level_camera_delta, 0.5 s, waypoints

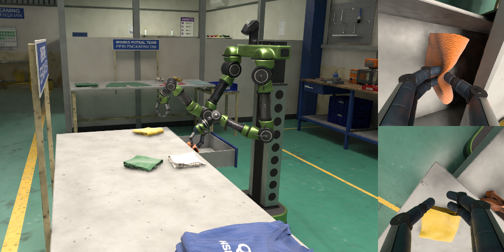R -183 534 2544, 0 100 -1, 90 0 -44, 22, tips 0 -20 146, 12 19 147, -12 19 146. L 46 679 2265, -33 94 -11, -89 -34 -31, 2, tips 0 12 144, 12 -8 145, -12 -7 145. Base. Camera 1441, 0 23 97, 100 -1 0

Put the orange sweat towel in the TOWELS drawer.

R500500500500500500501t500500500i500500500m500501500 L573508525500500499498t500477487i500518491m500518491 B500500500
